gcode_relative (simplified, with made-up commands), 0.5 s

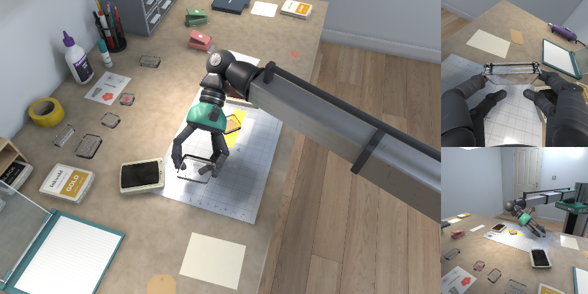R 793 520 80, -60 58 -55, 47 81 35, 71, tips 18 -46 146, 18 41 147, -18 23 145, -18 -22 145. Camera 416 641 714, 52 -26 -82, -45 -89 0

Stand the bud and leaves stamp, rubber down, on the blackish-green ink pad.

G91 G1 X26.4 Y29.9 Z10.0 A20.9 B-23.5 C0.6 S56.9
M100 (thumb) 0.0 -4.3 0.6
M100 (index) 0.0 7.1 0.8
M100 (middle) 0.0 5.2 0.4
M100 (ring) 0.0 -5.2 0.4
